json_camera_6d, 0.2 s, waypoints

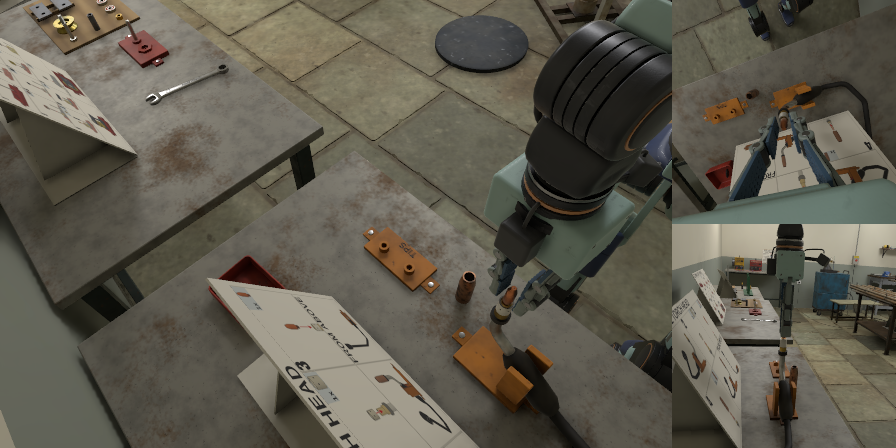R 202 74 521, 10 57 82, 60 62 -51, 22. Camera 699, -8 -57 -82
{"arm": {"position": [0.202, 0.074, 0.521], "rotation": [0.795, -0.542, 0.273, 0.598, 0.622, -0.506], "gripper": 0.022}}

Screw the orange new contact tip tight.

{"arm": {"position": [0.202, 0.074, 0.521], "rotation": [0.430, -0.766, 0.478, 0.896, 0.298, -0.328], "gripper": 0.022}}
